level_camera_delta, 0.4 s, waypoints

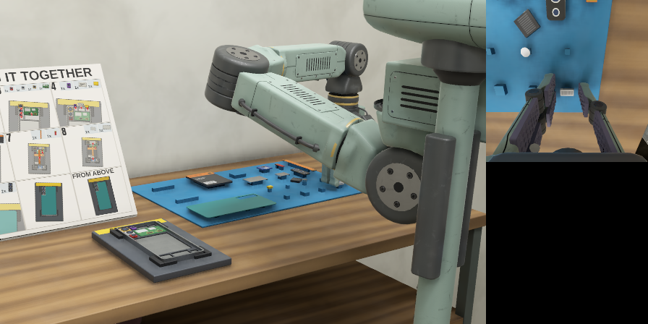R 215 445 1584, 0 100 0, 80 0 60, 31. Base. Camera 477, 1 26 97, 100 -3 0

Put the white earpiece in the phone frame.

R500502500500500500485 B500500500
